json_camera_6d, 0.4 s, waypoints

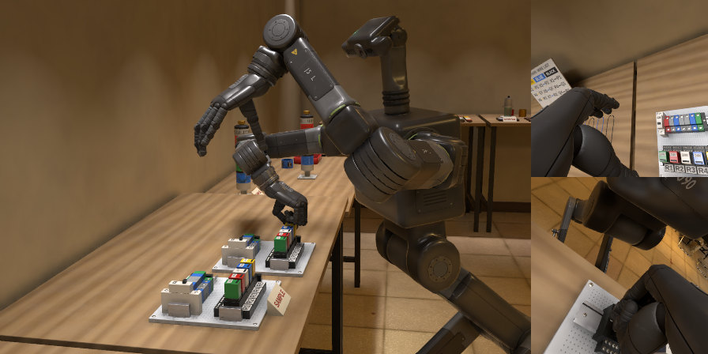R 72 141 1523, 3 98 19, 98 1 -22, 0, tips 21 44 80, 17 46 124, 6 44 70, -10 40 66, -22 39 60. L -62 -57 1102, 2 98 20, 97 -7 24, 96, tips 15 12 123, 21 -106 124, 4 -106 125, -13 -107 122, -28 -104 102. Base. Camera 502, -3 -98 -20
{"right": {"position": [0.072, 0.141, 1.523], "rotation": [0.213, -0.194, 0.958, 0.976, 0.010, -0.215], "gripper": 0.000, "thumb": [0.021, 0.044, 0.080], "index": [0.017, 0.046, 0.124], "middle": [0.006, 0.044, 0.070], "ring": [-0.010, 0.040, 0.066], "little": [-0.022, 0.039, 0.060]}, "left": {"position": [-0.062, -0.057, 1.102], "rotation": [-0.247, -0.192, 0.950, 0.969, -0.072, 0.238], "gripper": 0.096, "thumb": [0.015, 0.012, 0.123], "index": [0.021, -0.106, 0.124], "middle": [0.004, -0.106, 0.125], "ring": [-0.013, -0.107, 0.122], "little": [-0.028, -0.104, 0.102]}, "base": [0.000, 0.000, 0.000]}

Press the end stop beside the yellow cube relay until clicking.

{"right": {"position": [0.071, 0.142, 1.524], "rotation": [0.211, -0.193, 0.958, 0.977, 0.008, -0.214], "gripper": 0.000, "thumb": [0.022, 0.045, 0.080], "index": [0.018, 0.048, 0.124], "middle": [0.006, 0.043, 0.075], "ring": [-0.010, 0.040, 0.067], "little": [-0.022, 0.038, 0.060]}, "left": {"position": [-0.064, -0.056, 1.103], "rotation": [-0.248, -0.191, 0.950, 0.969, -0.073, 0.238], "gripper": 0.096, "thumb": [0.015, 0.012, 0.123], "index": [0.021, -0.106, 0.124], "middle": [0.004, -0.106, 0.125], "ring": [-0.013, -0.107, 0.122], "little": [-0.028, -0.104, 0.102]}, "base": [0.000, 0.000, 0.000]}
